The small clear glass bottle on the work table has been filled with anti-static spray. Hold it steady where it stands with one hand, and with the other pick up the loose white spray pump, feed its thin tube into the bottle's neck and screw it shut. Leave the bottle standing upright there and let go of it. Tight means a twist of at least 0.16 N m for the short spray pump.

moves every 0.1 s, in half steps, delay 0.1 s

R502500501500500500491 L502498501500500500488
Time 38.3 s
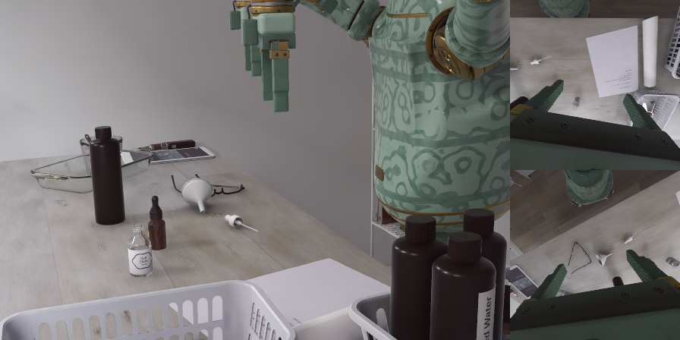C514 R501534606500600500511500401110e514482678 L509538505501600500511500401110e577490479

R502498501500510500500 L496498505500504500500
R500498500500528500484 L485496511500508500489
R500498500500554500500 L468492522500516500500e463498512
R500500500500582500491 L453488534500524500489e446500518
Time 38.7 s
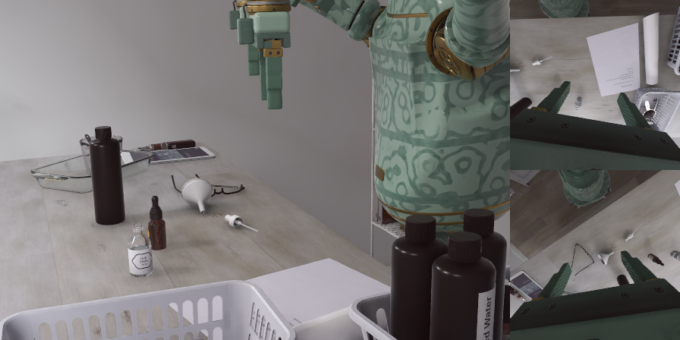C514 R501534606500600500496500400092e514482678 L507537506501600500506500400087e575489480

R499500502500600500500 L441486542499530502500
R499500502500606500491 L438484545499534502488
R502500501500608500500 L438482547499534502500
R502500501500608500500 L438484547499534502500
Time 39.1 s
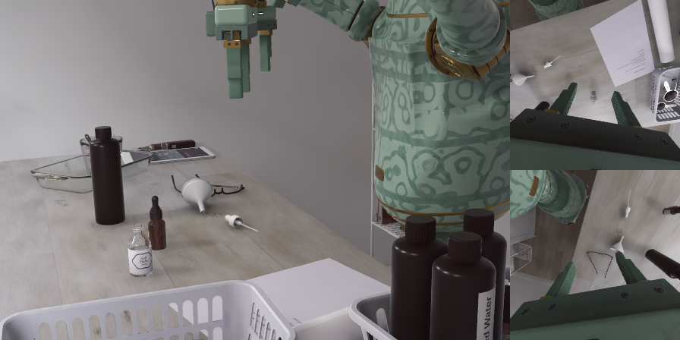C514 R501534606500600500431500428074e514482678 L495534515501600500484500401064e563487485

R502498501500608500500 L436484546499536502500
R502498501499608502500 L436484546500536500500
R502500501499606502500 L438482545500534500500
R502500501500604500500 L441484544499532502497
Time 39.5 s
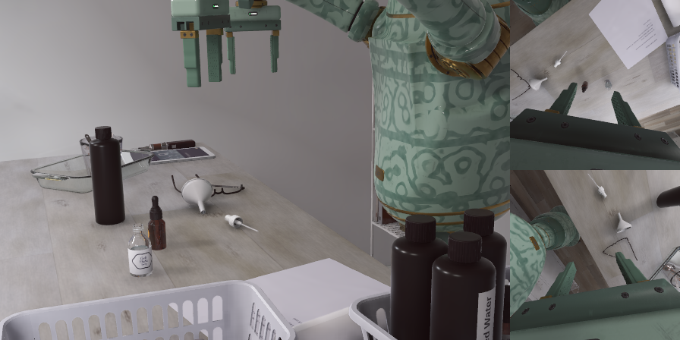C514 R501534606499600500400499499074e513484678 L481531526501600500459501409064e549485496

R500498500500588500500 L450486537499526502497
R500498500500564500500 L465490525499518502500
R502500501500536500500 L481494512499510502500
R503500499500514500500
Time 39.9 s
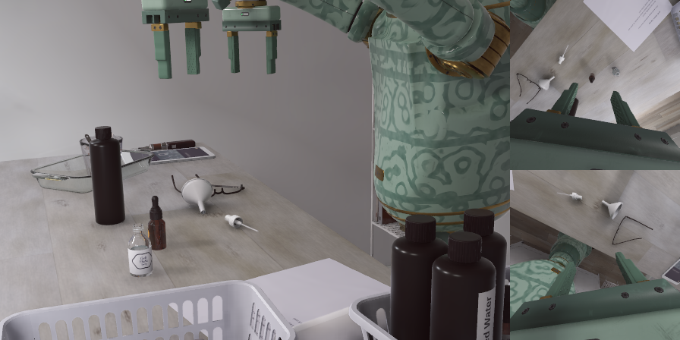C514 R501534606500600500415500553074e513485678 L471529533501600500444501417061e539485506

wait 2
R502498501
L502498501
hold
R502498501 L504496501
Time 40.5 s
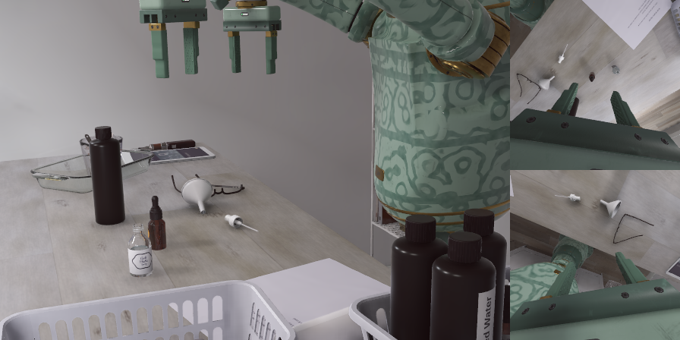C514 R501534606500600500417500556074e512485678 L471529533500600500443500418061e538485507

hold
R504498501
R502498501
hold
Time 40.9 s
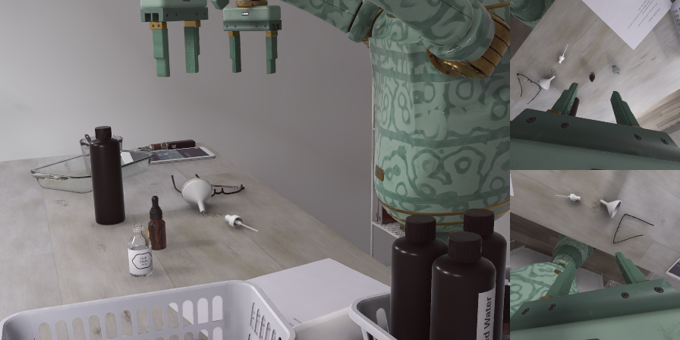C514 R501534606500600500417500556074e512485678 L471529533500600500443500418061e539485507

L500500500
R502506501e496510500 L500508500e500510496
R500518500e493520502 L500518500e496524492
R498530499e493528502 L500530500e495536492
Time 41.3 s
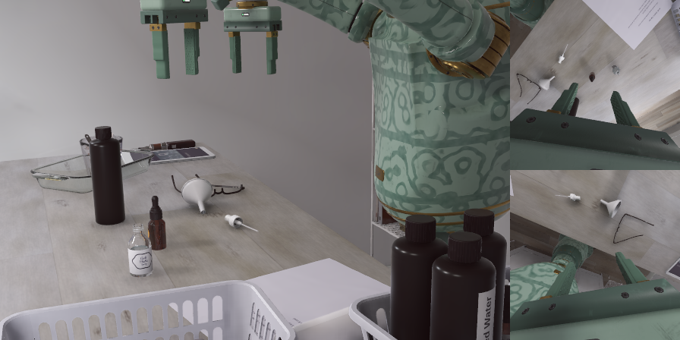C514 R501535606500600500417500556074e512485678 L471530533500600500443500418061e538486507

R497540501e491538501 L498540499e493546489
R499546502e487544501 L498548499e492552486
R502554501e484548503 L500554500e491554484
R502550501e485546501 L502550501e492550486
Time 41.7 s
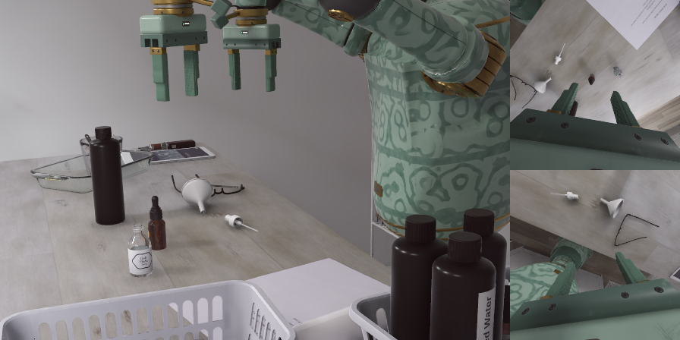C514 R501544606500600500417500556074e510493678 L471540533500600500443500418061e537495504

R500546500501500498500e485546501 L502546501e492548488
R500542500e485544501 L499542502e492546488
R502536501e487538501 L499536502e493540491
R502536501e487538501 L502536501501500498500e493538491
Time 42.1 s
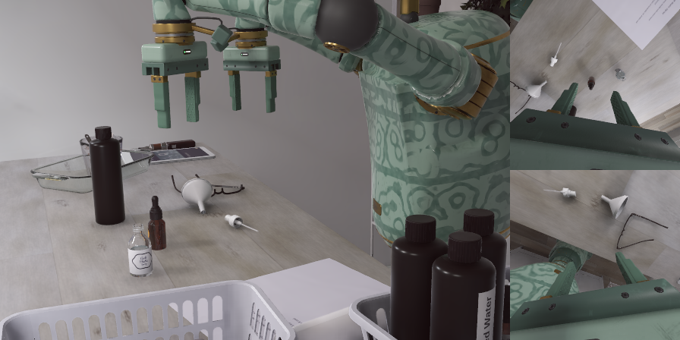C514 R501555606500600500417500556074e507503678 L470550533500600500443500418061e535506501

R502534501e487536501 L504534500e495536492
R500538500e487538501 L500538500e493540489
R500534500e487536501 L500536500e495538490
R500536500e487538501 L500536500e495538490
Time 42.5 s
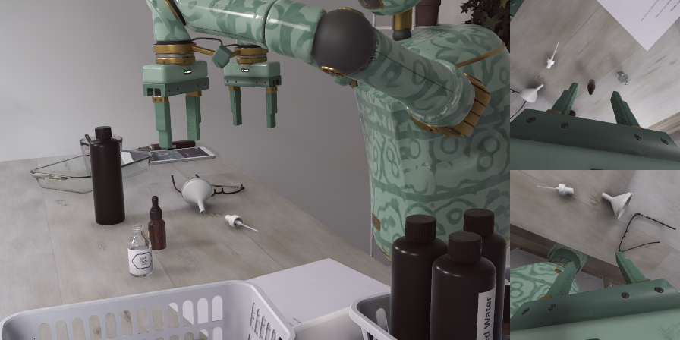C514 R501563606500600500417500556074e504511679 L470558533501600500443501418061e534514499

R502542501e483544500 L502542501e494544487
R502540501e483542500 L502540501e494542487
R502534501e485536501 L502534501e495536490
R502532501e487536501 L502532501e495534490
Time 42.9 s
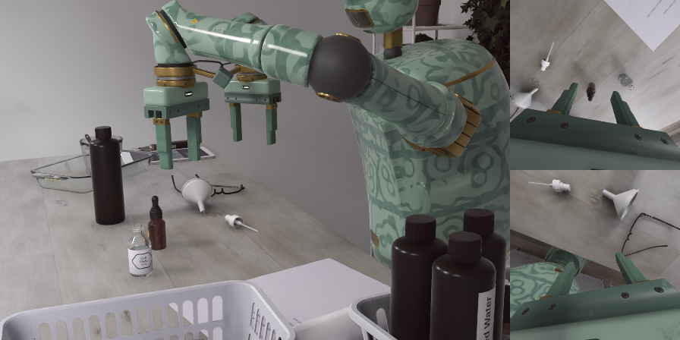C514 R500571606500600500417500556074e500520679 L470567533501600500443501418061e532523497

R502534501e485536499 L502534501e495536490
R502536501e483538500 L502536501e495538490
R502536501e483540500 L502536501e496540488
R504534501e484540498 L504534501e496538488
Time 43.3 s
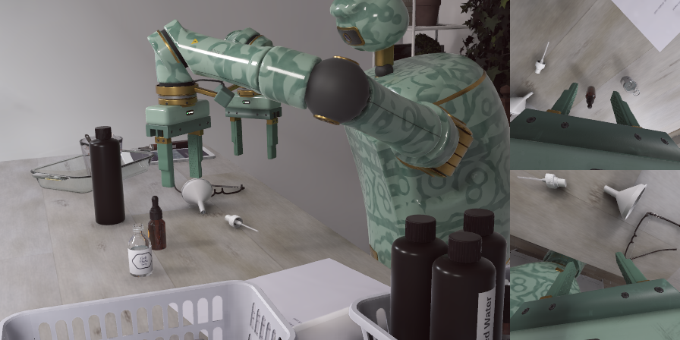C514 R501579606500600500417500556074e497528679 L471574533501600500443501418061e531531495

R504528500e485534499 L504526500499500502500e497534490
R504518500499500502500e490524498 L504514500e498524493
hold
hold
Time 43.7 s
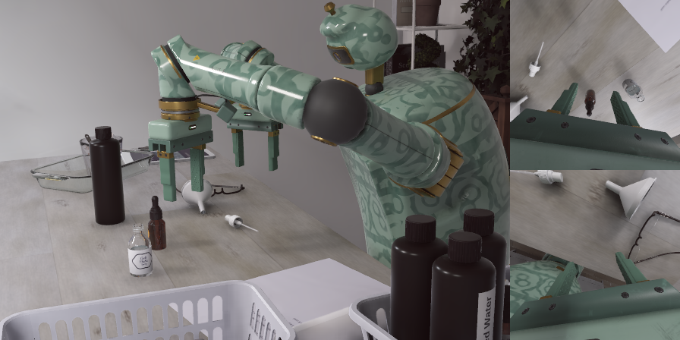C514 R501584606500600500417500556074e494535678 L471579533500600500443500418061e530538492

R504498501 L504498501
hold
hold
R497500501497500503500 L491506507
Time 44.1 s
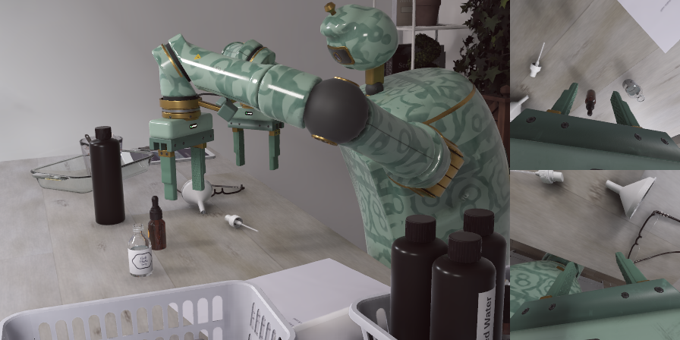C514 R501584606500600500417500556074e494535678 L471579533500600500443500418061e531538492

R493498502492500505500 L479512516
R486498503486502510500 L465526525
R482498504480502514500 L455540528
R479496505475500516500 L456552526
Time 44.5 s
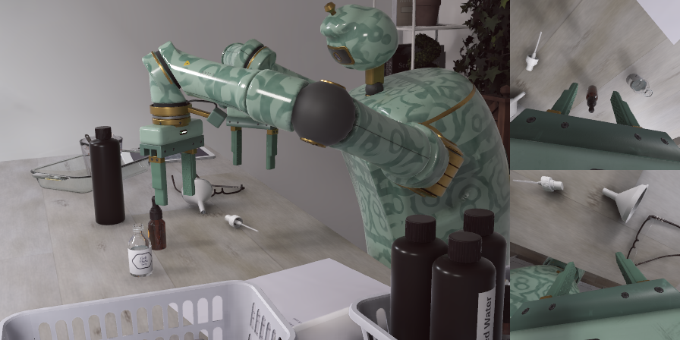C514 R499583607494599492417500556074e494536682 L466583537501600500443500418061e526539495

R479494505475500516500 L464558523
R479494505475502516500 L475554516501502503500
R479492505474502518500 L484544509
R481494506475500516500 L492528505
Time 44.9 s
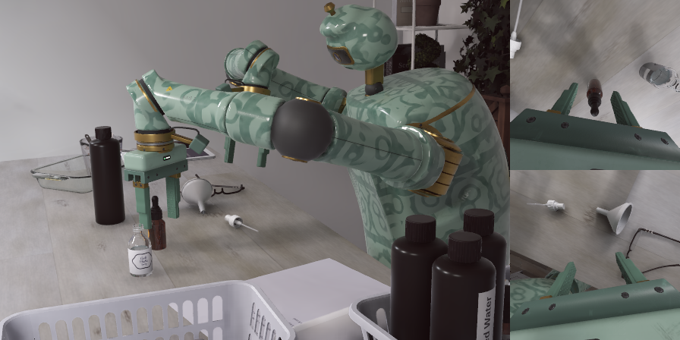C514 R494582608482595474418500557074e495541692 L459595541500600500443500418061e519545500

R481494506477500515500 L497516503500500500462
R485496505483500511500 L499506502
R493496502488500508500
R497498501
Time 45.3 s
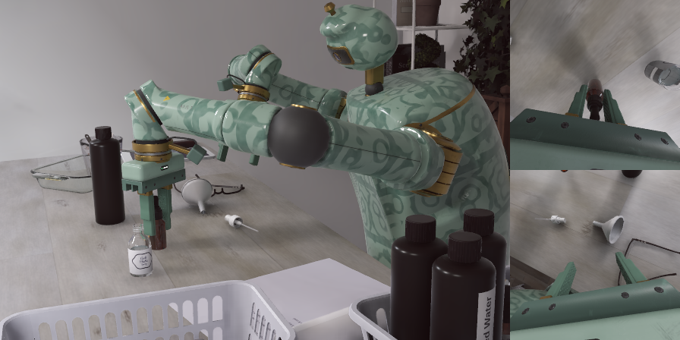C514 R490581609473587460418500557074e497546701 L458598542500600500443500418029e518548500

R500498500
L503500499500500500493
L503500499500500500504
hold
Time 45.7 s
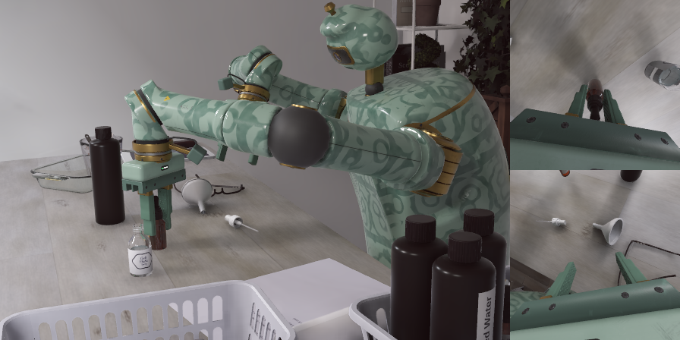C514 R490581609471587459418500557074e497547702 L458598541500600501443501418029e518548500

L500500500
hold
hold
hold
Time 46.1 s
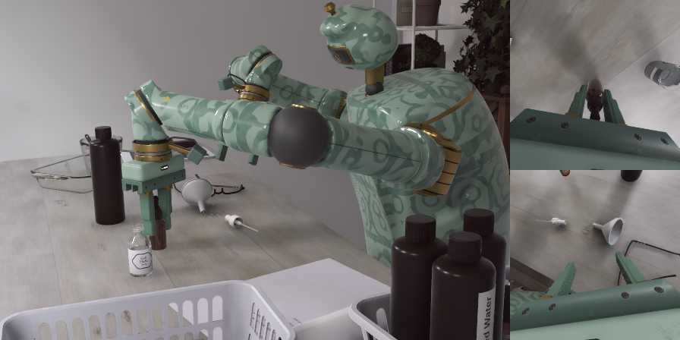C514 R490581609472587459418500557074e497547702 L458598541500600500443501418029e518548500

hold
R500500500
R500502500
hold
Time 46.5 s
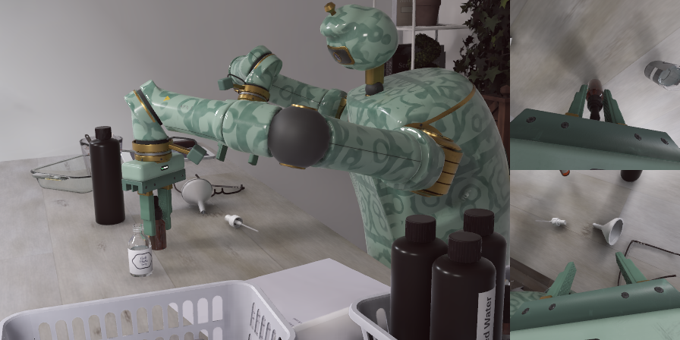C514 R490581609472587459418500557074e497547702 L458598541500600500443501418029e518548500

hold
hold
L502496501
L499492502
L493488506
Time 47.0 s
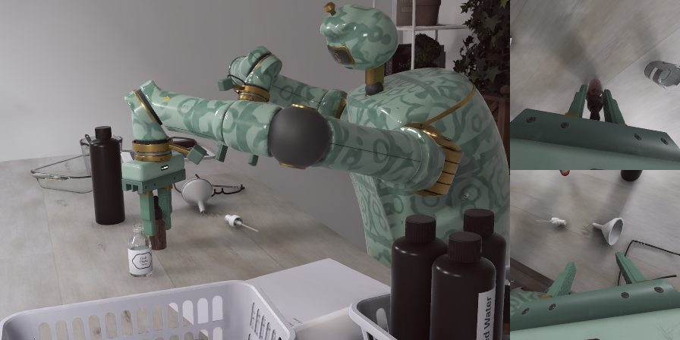C514 R490581609472587459418500557074e497547702 L458598541500600500443501418029e518548500

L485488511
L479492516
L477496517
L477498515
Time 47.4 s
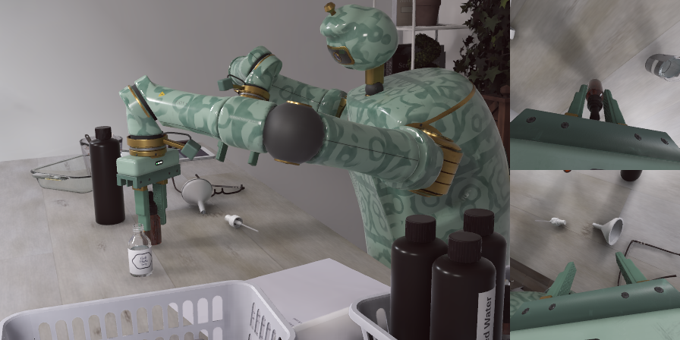C514 R490581609472587459418500557074e497547702 L455596544500600501443501418030e516547503

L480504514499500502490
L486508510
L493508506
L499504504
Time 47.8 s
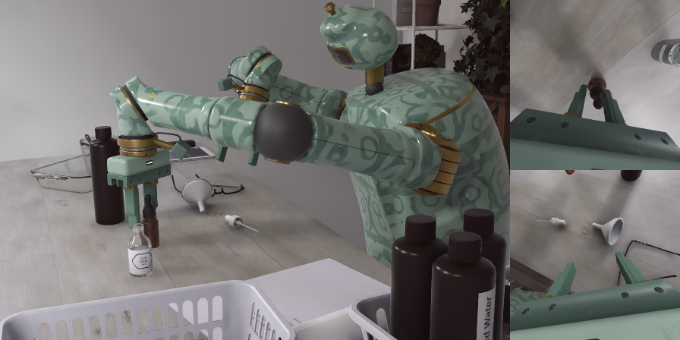C514 R490581609472587459418500557074e497547702 L450597546500600500443500418030e512548508

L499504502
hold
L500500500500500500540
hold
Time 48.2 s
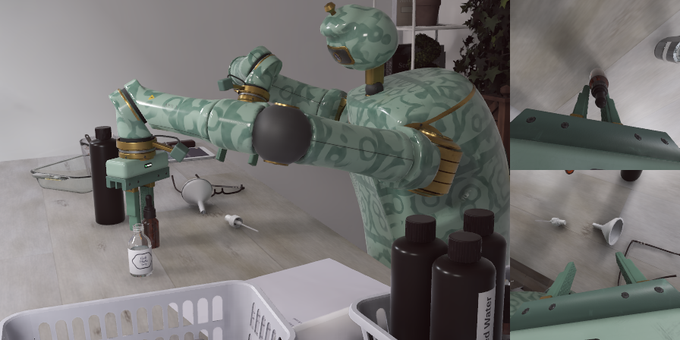C514 R490581609472587459418500557074e497547702 L450598547500600500443500418020e512548508

hold
hold
hold
hold
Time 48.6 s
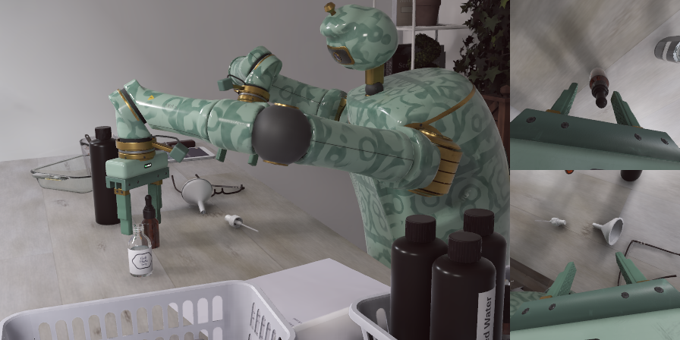C514 R490581609472587459418500557074e497547702 L450598547500600500443500418062e512548508

L508498496
L513500494
L518500487
L521500484
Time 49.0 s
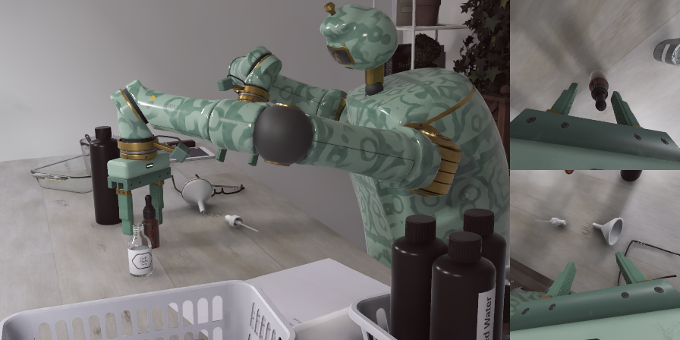C514 R490581609472587459418500557074e497547702 L451598546500600500443500418062e513548507

L520498486
L516498491
hold
hold
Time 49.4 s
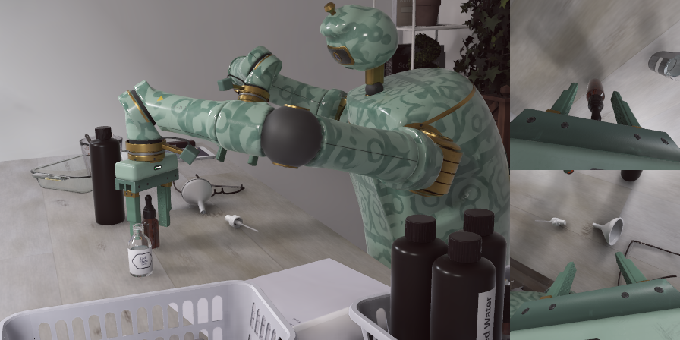C514 R490581609472587459418500557074e497547702 L455598543500600500443500418062e516548503

hold
L501498498500500500460
L503498499500500500460
L502498501500500500460
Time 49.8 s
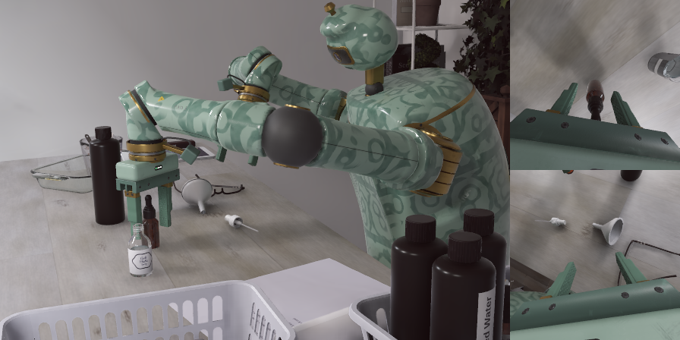C514 R490581609472587459418500557074e497547702 L455598543500600500443500418062e516548503

hold
hold
hold
L501500498500500500484
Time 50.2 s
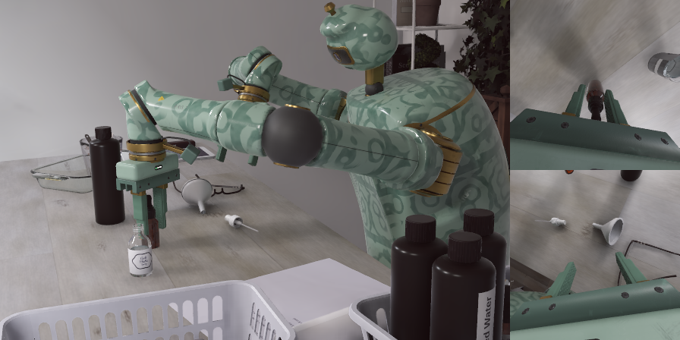C514 R490581609472587459418500557074e497547702 L455598543500600500443500418029e516548503

hold
hold
L502500501
hold
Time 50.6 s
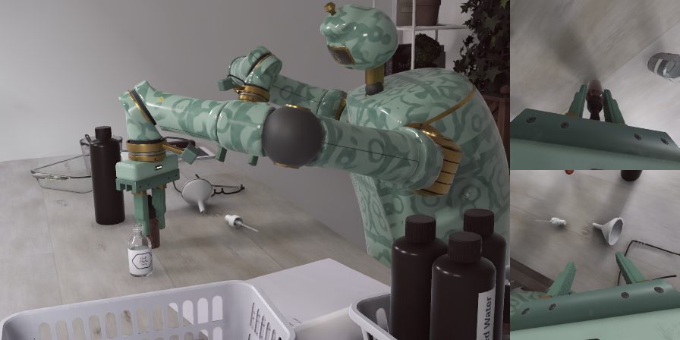C514 R490581609472587459418500557074e497547702 L455598543500600500443500418029e516548503

hold
hold
hold
L500496500
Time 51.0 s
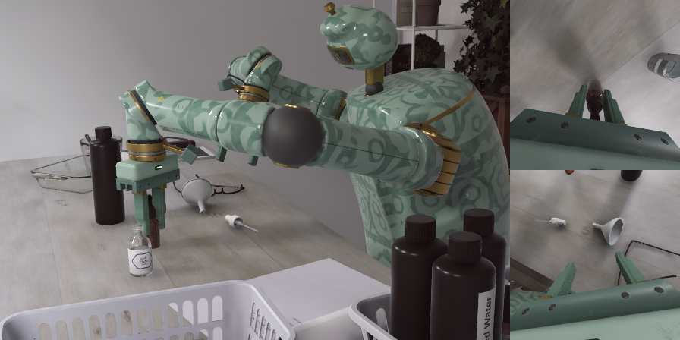C514 R490581609472587459418500557074e497547702 L455598543500600500443500418029e516548503

L499494502
L493490506
L488490510
L484494513
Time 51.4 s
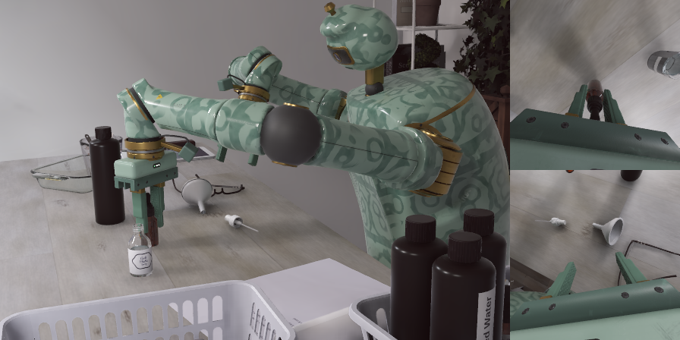C514 R490581609472587459418500557074e497547702 L454597544500600500443500418029e515548504

L484498513
L486502510
L491504507
L496504505
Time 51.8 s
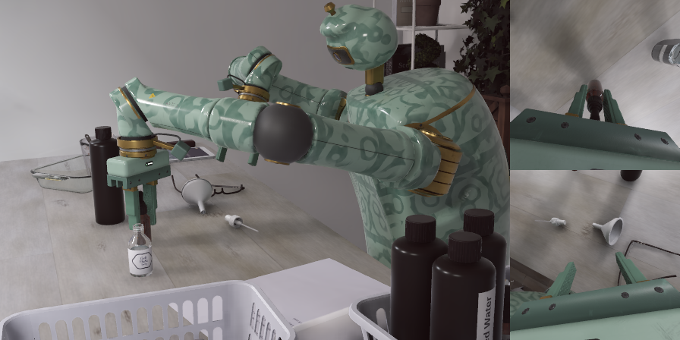C514 R490581609472587459418500557074e497547702 L450597546500600500443500418029e513548508

L499502502
hold
L500500500500500500533
hold
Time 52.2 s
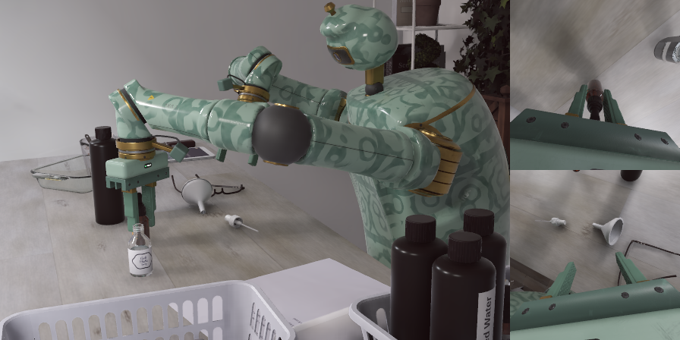C514 R490581609472587459418500557074e497547702 L450598547500600500443500418032e512548508

hold
hold
hold
hold
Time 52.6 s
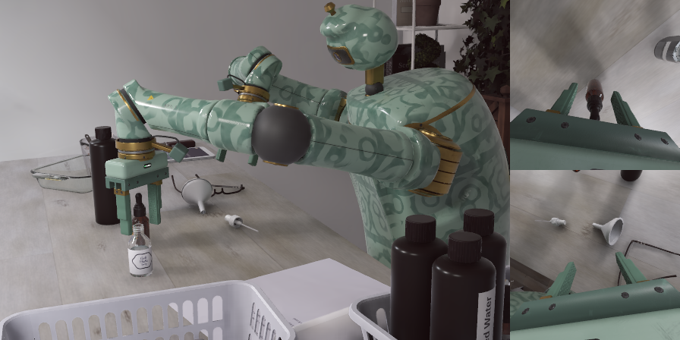C514 R490581609472587459418500557074e497547702 L450598547500600500443500418062e512548508

L510488495
L522474491
L540454491
L555442495
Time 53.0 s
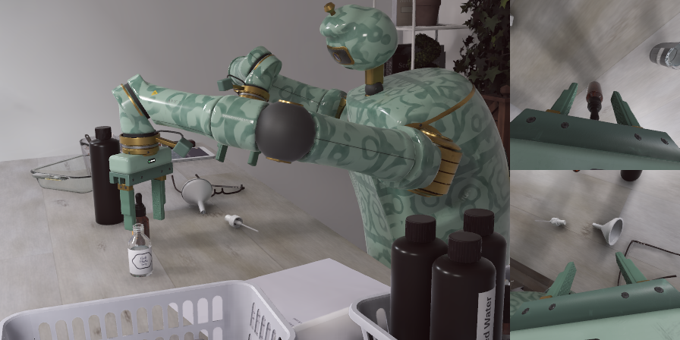C514 R490581609472587459418500557074e497547702 L453595546500600500443500418062e513547507

L572444508496506494500
L581454524491514490497
L583472542490518488500
L580486554490520488494
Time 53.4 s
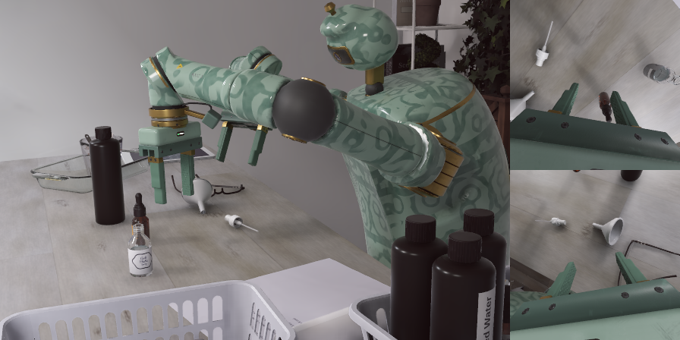C514 R490581609472587459418500557074e497547702 L468584548503600496437499422059e520538503

L576504558488520487500
L573518562488518487495
L567532559489518485500
L558542551490520486500
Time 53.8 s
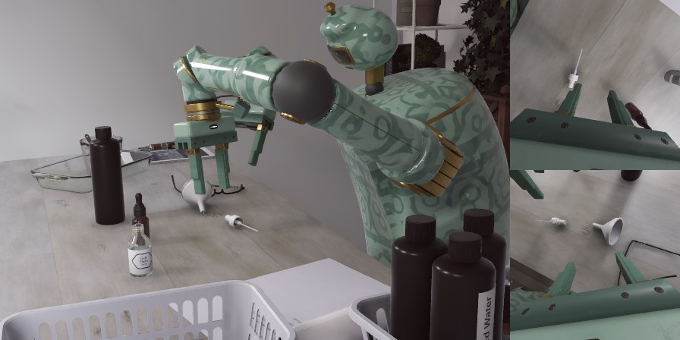C514 R490581609472587459418500557074e497547702 L483586561510599487427498432048e521532507

L542540537492516488500
L525530520494510493500
L512516507497504497500
L506504502501502498497
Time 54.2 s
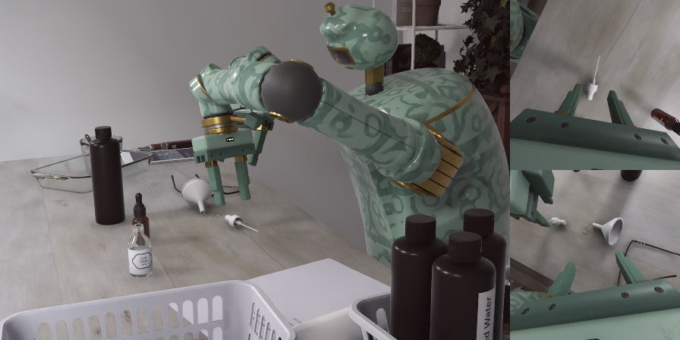C514 R490581609472587459418500557074e497547702 L491593567515597480420500439048e516533513

L502498501500500500497
L500498500500500500500
hold
hold
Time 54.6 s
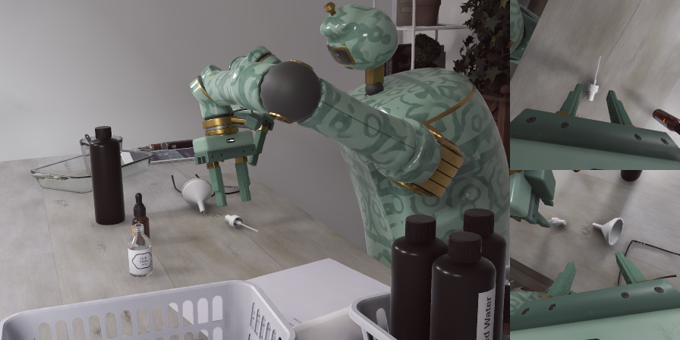C514 R490581609472587459418500557074e497547702 L491593567516597480420500440045e516533514

hold
hold
L502508501
L502518501
L504530501500502500500
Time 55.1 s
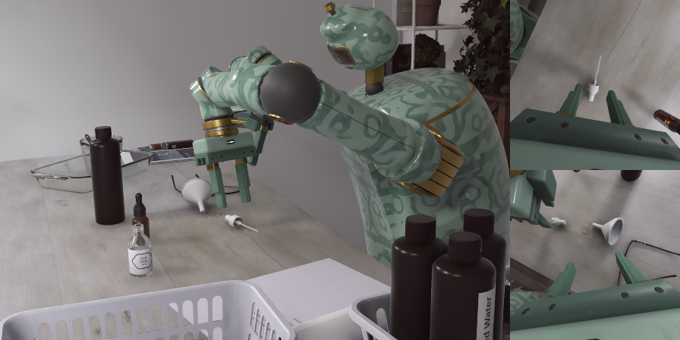C514 R490581609472587459418500557074e497547702 L491594567516597480420500440045e516533513

L504538501500504500500
L502536501
L502526501
L502516501
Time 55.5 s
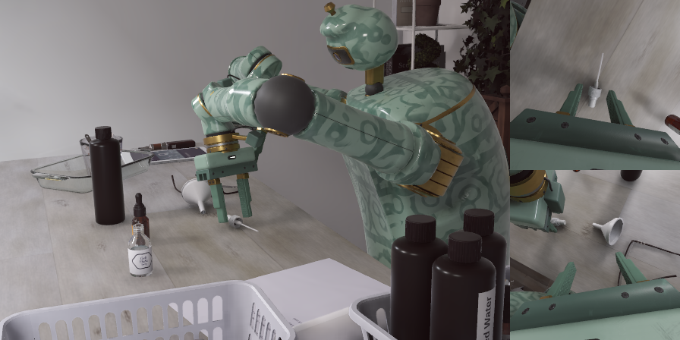C514 R490581609472587459418500557074e497547702 L492602567516597479419500441045e514538513

L502510501
hold
hold
L500498500500500500460
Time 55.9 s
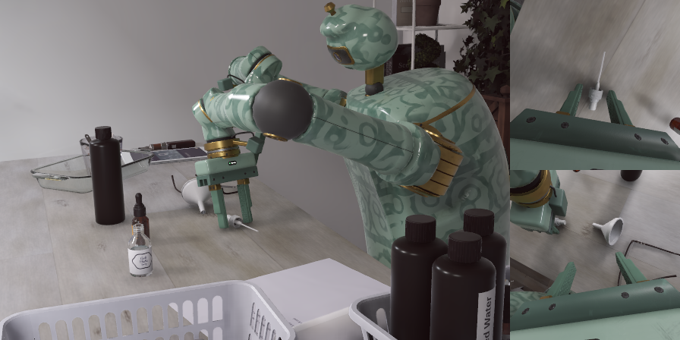C514 R490581609472587459418500557074e497547702 L492604567516597479419500441045e513540513

L500498500500500500460
L501500498500500500476
hold
hold
hold
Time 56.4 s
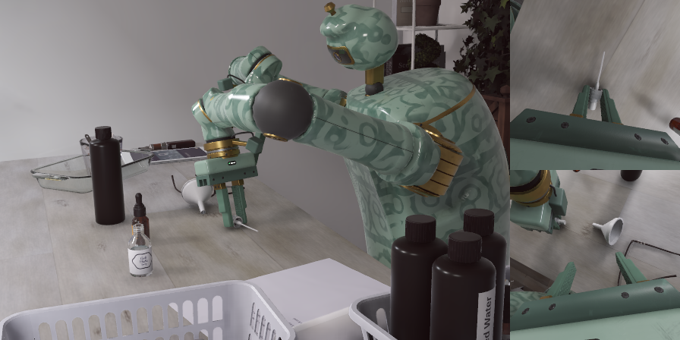C514 R490581609472587459418500557074e497547702 L492604567516597479419501441021e513540513

hold
L502498501
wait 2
L500482500
L499460497
L495434490507498505500
L492420482514496509500
